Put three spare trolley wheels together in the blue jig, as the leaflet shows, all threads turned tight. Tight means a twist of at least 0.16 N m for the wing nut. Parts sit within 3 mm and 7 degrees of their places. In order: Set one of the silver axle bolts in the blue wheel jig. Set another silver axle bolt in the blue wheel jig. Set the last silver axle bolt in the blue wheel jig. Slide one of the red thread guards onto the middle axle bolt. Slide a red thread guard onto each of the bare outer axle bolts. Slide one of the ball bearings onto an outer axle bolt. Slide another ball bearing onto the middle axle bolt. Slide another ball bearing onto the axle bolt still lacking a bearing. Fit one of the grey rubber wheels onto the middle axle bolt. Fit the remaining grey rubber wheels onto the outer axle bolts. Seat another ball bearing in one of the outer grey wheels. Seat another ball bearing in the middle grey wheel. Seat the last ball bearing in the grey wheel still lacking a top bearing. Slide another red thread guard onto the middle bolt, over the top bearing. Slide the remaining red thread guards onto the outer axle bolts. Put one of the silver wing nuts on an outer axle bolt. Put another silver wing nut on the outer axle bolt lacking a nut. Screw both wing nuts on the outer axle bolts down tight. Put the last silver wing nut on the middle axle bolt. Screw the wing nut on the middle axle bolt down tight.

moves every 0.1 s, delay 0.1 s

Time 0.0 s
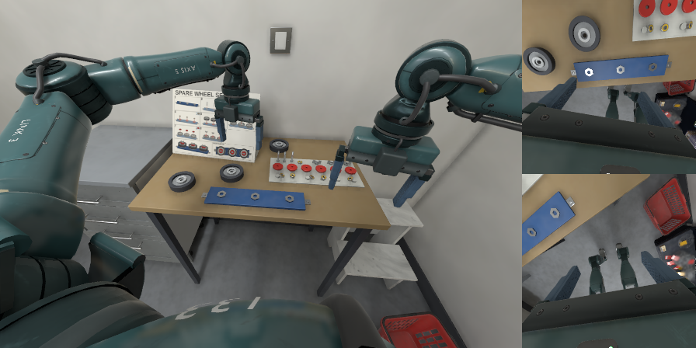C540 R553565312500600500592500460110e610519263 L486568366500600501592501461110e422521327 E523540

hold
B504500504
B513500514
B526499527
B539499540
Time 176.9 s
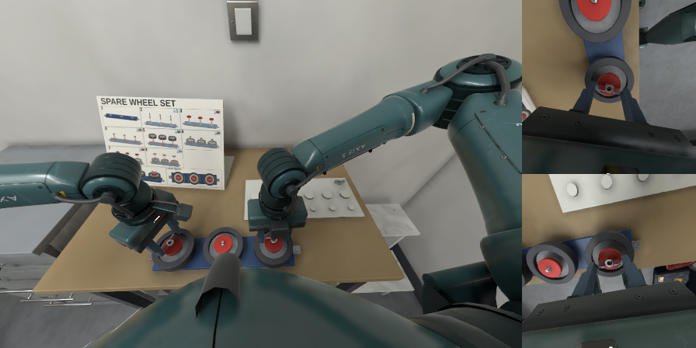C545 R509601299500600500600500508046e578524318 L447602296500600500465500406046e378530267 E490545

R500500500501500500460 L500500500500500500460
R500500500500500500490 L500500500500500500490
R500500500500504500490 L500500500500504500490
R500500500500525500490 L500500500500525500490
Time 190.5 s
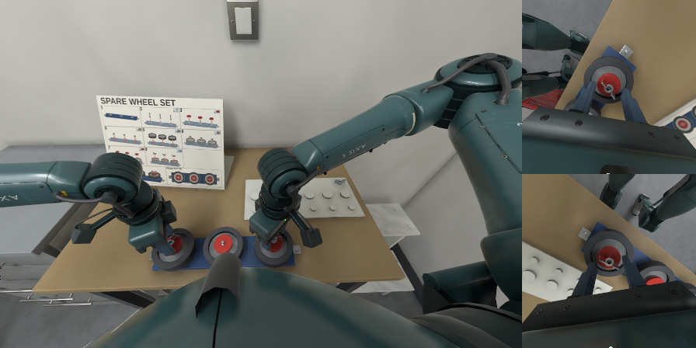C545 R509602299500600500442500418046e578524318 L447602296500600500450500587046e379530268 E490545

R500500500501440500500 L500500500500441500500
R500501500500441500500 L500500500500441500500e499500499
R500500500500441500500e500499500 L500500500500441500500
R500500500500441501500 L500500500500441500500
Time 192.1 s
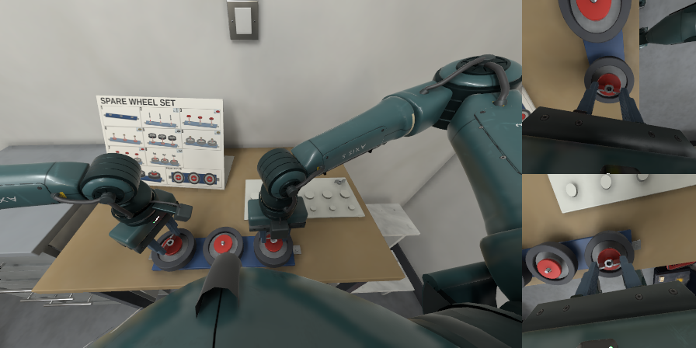C545 R509602299500600500600500508039e578525318 L447602296500600500465500406038e378531267 E490545

R500500500500502500490 L500500500500502500490
R500500500500520500490e500497500 L500500500500520500490
R500500500500543500500 L500500500500543501500
R500500500500556500500 L500500500500556501500e500497501
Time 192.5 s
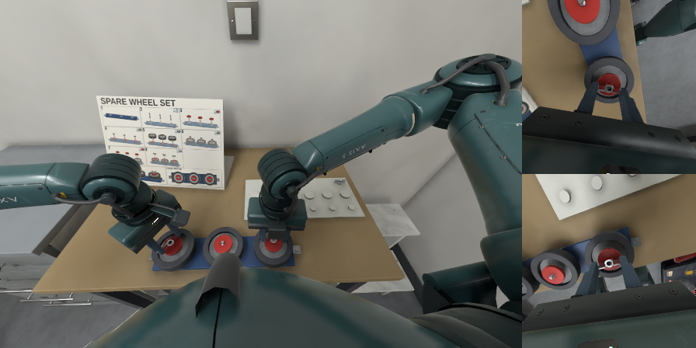C545 R509602299500600500599500486038e578525318 L447602296500600500446500416038e378531267 E490545

R499500500500559500500 L500500500500559500500
R499500500500559500500e500499500 L500500500500559500500
R499500500500559500500 L500500500500559500500
R499500500500559500500e500498500 L500500500500559500500e501497500
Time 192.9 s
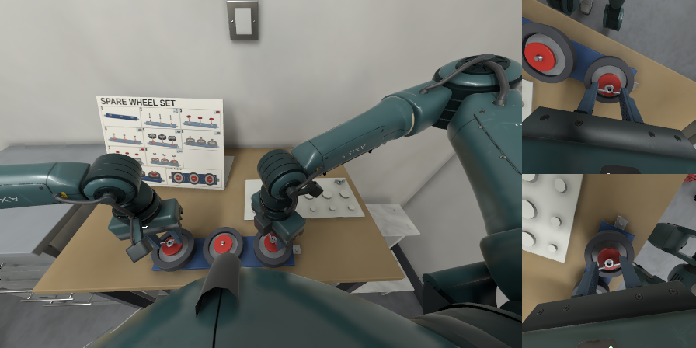C545 R509602299501600500552500414038e577524318 L447602296500600500401500489038e379530268 E490545

R499500501500559500500 L500500500500559500500
R500500501500559500500 L500500500500559500500
R500500501500560500500e501499500 L500500500500559500500e500498500
R500500500500560500500 L500500500500560500500
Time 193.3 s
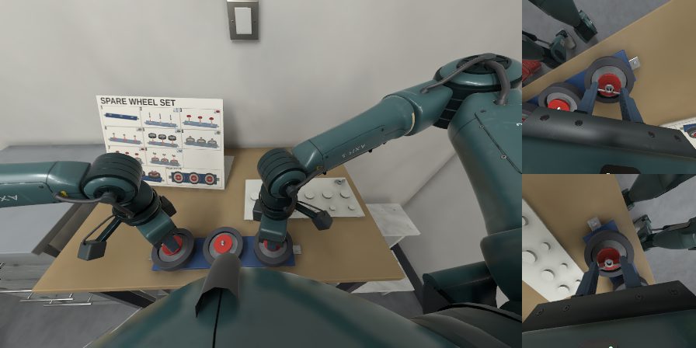C545 R509602299500600499466500406038e578524318 L447602296500600500429500571038e379530268 E490545

R500500500500559500500 L500500500500560500500
R500500500500559500500e499499500 L500500501500559500500e500498499
R499500500500558500500 L500500501500558500500
R499500500500539500500 L500500501501539500500
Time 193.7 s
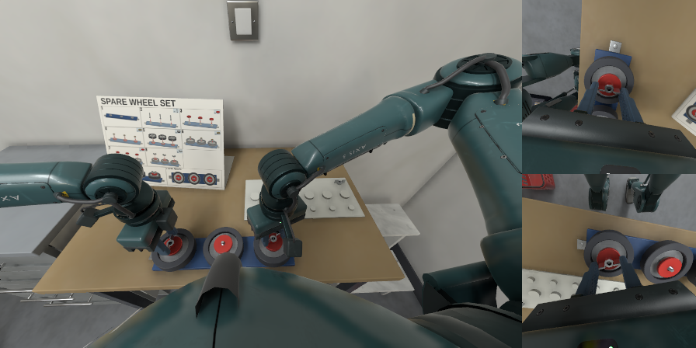C545 R509602299500600500405500468038e578524318 L447603296500600499511501599038e379529268 E490545

R499500500500516500500 L500500500501516499500
hold
hold
R499500500500500501510 L500500501500500500510
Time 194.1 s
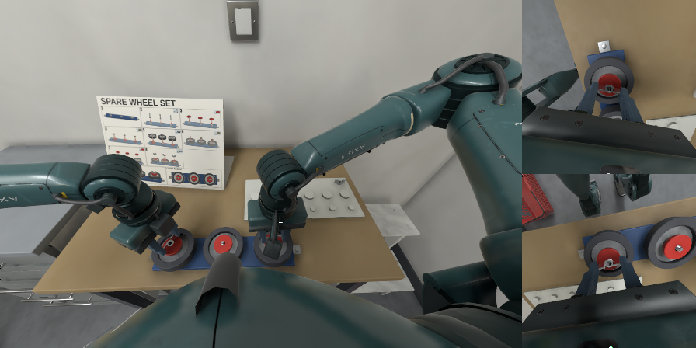C545 R509602299501600500400501492038e577524319 L447603296500600500535500594038e379530268 E490545

R499500500500500501508 L500500501500500500508
hold
hold
R501500500500498500500 L500500499500498500500
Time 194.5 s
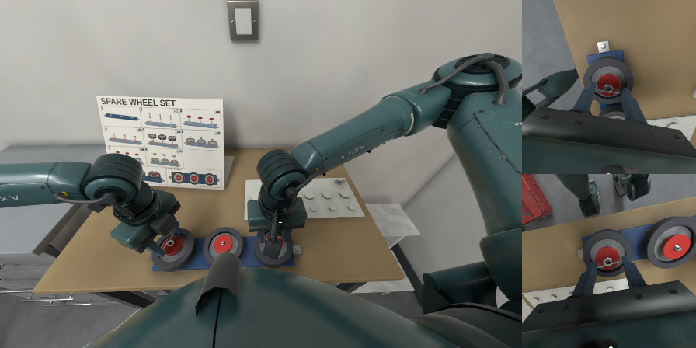C545 R508602299500600500400500492046e577524318 L447603296500600500535500594046e379529268 E490545

R501500500500481500500 L500500500500482500500
R500500500500460500500e500499500 L500500500500461500500e500498500
R500500500500450500500 L500500500500450500500
R500500500500447500500 L500500500500447500500
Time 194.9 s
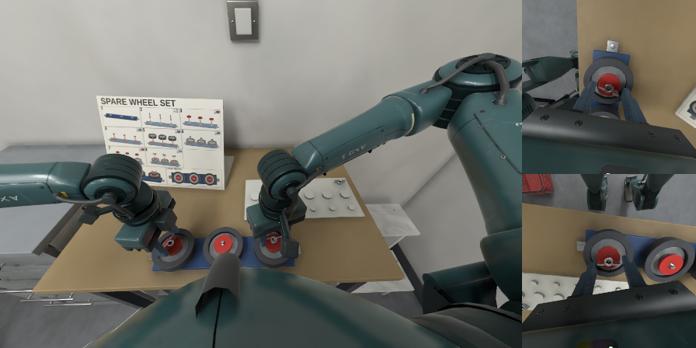C545 R509602299500600500411500454046e577524318 L447603296500600500497500600046e379529268 E490545

R500500500500447501500e500499500 L500500500500446500500e501500499
R500500500500446501500 L500500500500446500500
R500500500500446500500 L500500500500447500500
R500500500500447500500 L500500500500447500500
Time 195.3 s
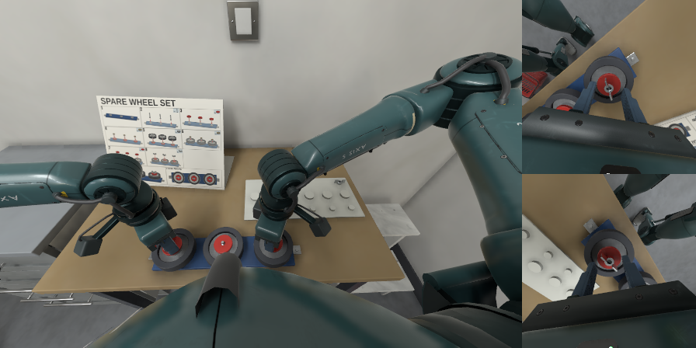C545 R509602299500600500472500404046e578524318 L447602296500600500425500567046e379529268 E490545

R500500500500447500500e500498500 L500500500500447500500e500499500
R500500500500446501500 L500500500500447500500
R500500500500446501500 L500500500500447500500
R500500500500447500500e500499500 L500500500500447500500e500500501
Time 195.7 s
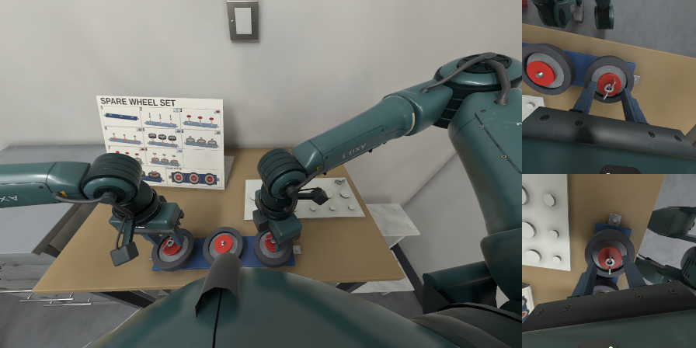C545 R509602299500600500550500413046e577524318 L447602296500600500400500493046e379530268 E490545

R500500500501447500500 L500500500500447500500
R500500500501447501500 L500500500500447500500
R500500500500446500500 L500500500500447500500
R500500500500448500500e499498500 L500500500500448500500e500499500
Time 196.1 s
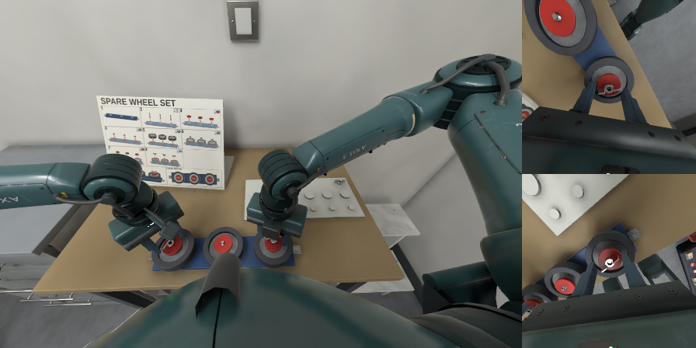C545 R509602299500600500597500476046e578524318 L447602296500600500436500423046e378531268 E490545

R500500500500465500500 L500500499500465500500
R500500500500486500500 L500500499500486500500
hold
R500500500500500500500
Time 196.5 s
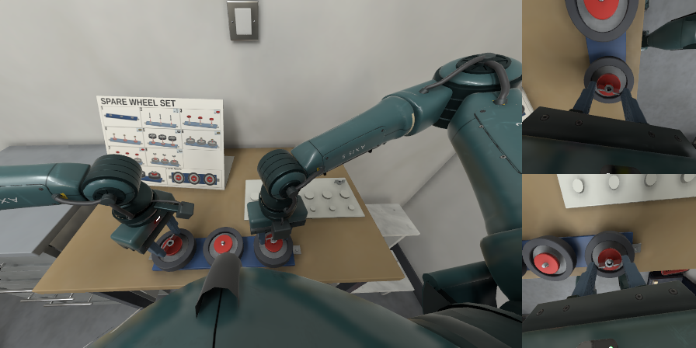C545 R509602299500600500598500518046e577524318 L447603296500600500473500404046e378531267 E490545

R500500500500500500460 L500500501500501500460
R500500500500500500460 L500500501500500500460
R500500500500500500460 L500500500500500500460
L500500500500500500490
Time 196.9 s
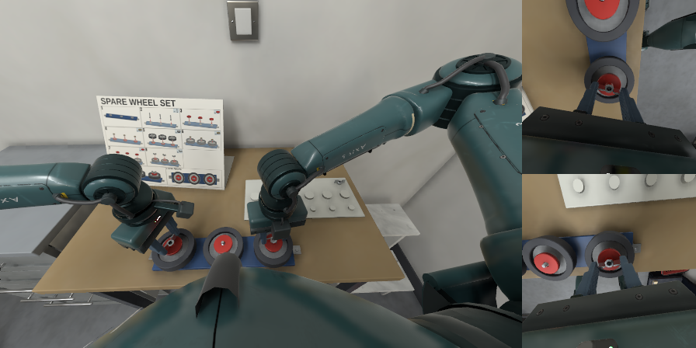C545 R509602299500600500598500518038e577524318 L447603296500600500473500404038e378531267 E490545

R500500500500502500500 L500500500500502500490
R500500500500520500500 L500500500500520500490
R500500500500544500500 L500500500500544500500
R500500500500556500500e500499500 L500500500500556500500e501497500
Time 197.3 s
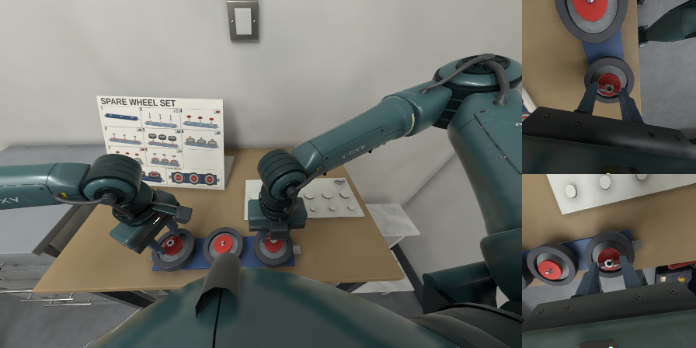C545 R509602299500600500600500497038e577524318 L447603296500600500453500412038e378531267 E490545

R500500500499559500500 L500500500500559500500
R500500500499559500500 L500500500500559501500
R499500500500559500500e499499500 L500500500500559501500
R499500500500560500500 L500500500500560500500e500497500
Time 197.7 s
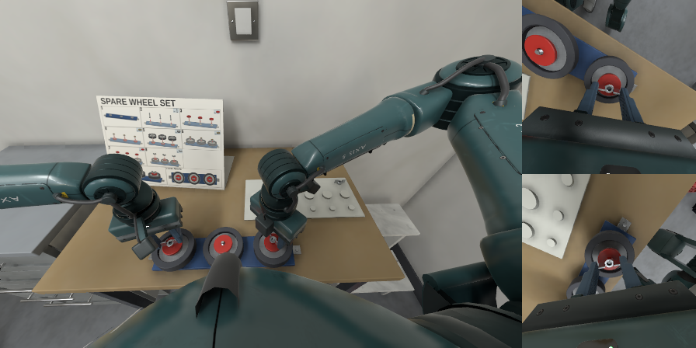C545 R509602299500600500560500420038e578525318 L447603296500600500402500481038e379530268 E490545

R499500500500559500500 L499500500500559500500
R500500500500559500500 L499500500500559500500
R500500500500560500500e500499500 L499500500500560500500e500498499
R499501500500560500500 L500500500500560500500
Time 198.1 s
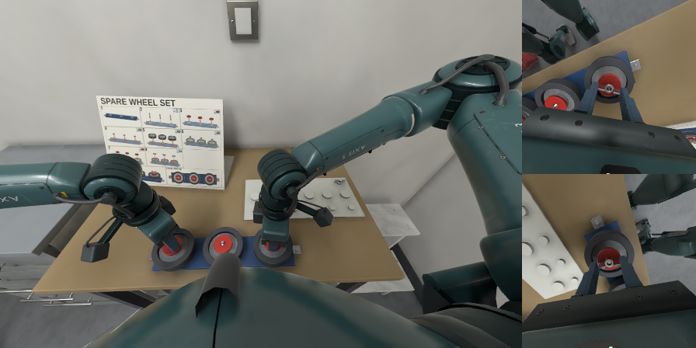C545 R509602299500600500475500403038e578525318 L447602296501600500424501565038e379530268 E490545

R499501500500559500500 L500500500501559501500
R500501500499559500500e500499500 L500500500501559500500e502498500
R500501500499557500500 L500500501500557500500
R499500500500539500500 L500500501500539500500
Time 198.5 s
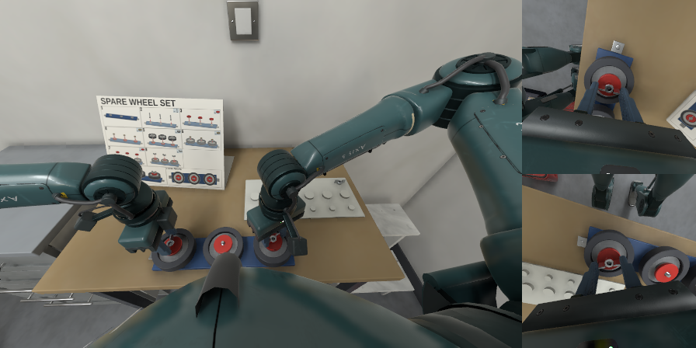C545 R509602299500600500409500459038e577524318 L447603296500600500503500600038e379529268 E490545

R499500500500516500500 L500500501500516500500
hold
hold
R499500500500500501510 L500500500501500500510
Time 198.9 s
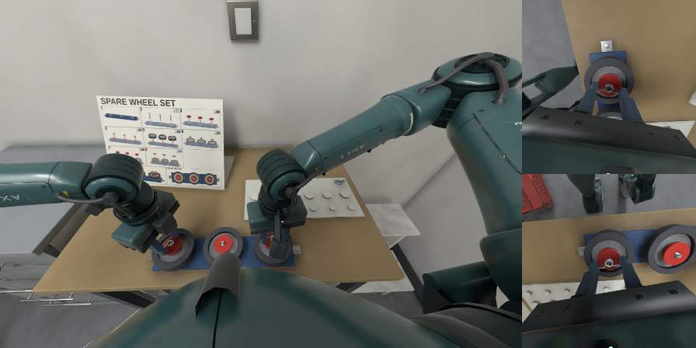C545 R509602299501600500402501482038e577524319 L447603296500600499527501596038e379529268 E490545

R499500500500500501508 L500500500501500500508
hold
hold
R501500500500492500500 L500500500500492500500
